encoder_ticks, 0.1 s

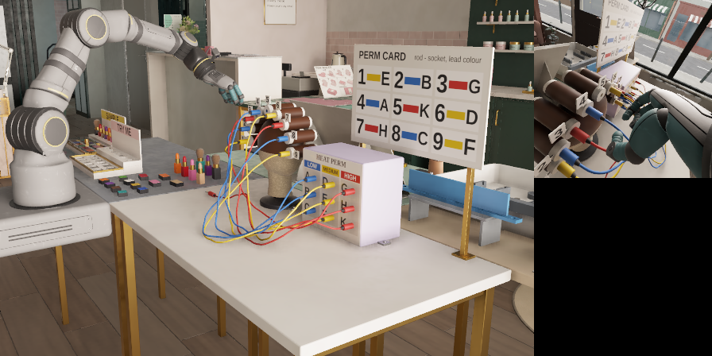R joints -29 29 -11 76 138 -67 -51, 600 68 290, 47 4 -88, 7 -100 0, 12, tips 14 22 90, 14 57 91, 6 36 62. Torso joints 580. Base. Camera -204 -1298 486, 53 81 -25, 83 -55 0
1724,2374,1924,2916,3623,1290,1471,12,14,22,90,14,57,91,6,36,62,580,0,0,2048

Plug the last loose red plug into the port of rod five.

1692,2214,1948,3124,3573,1385,1448,12,14,22,90,14,57,91,6,36,62,580,0,0,2048
